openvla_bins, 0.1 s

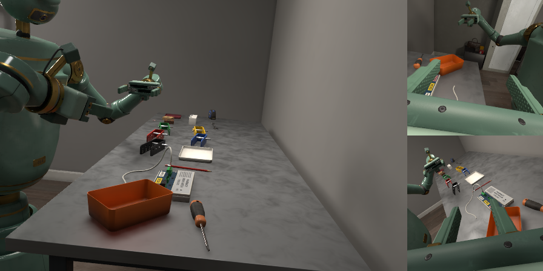R -224 -59 684, 34 9 93, 86 36 -35, 49. L -241 -157 1184, -13 27 -95, -99 -11 10, 110. Camera 387, 9 -97 -22

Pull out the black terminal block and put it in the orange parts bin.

134 139 141 119 120 125 72 128 128 128 128 128 128 255
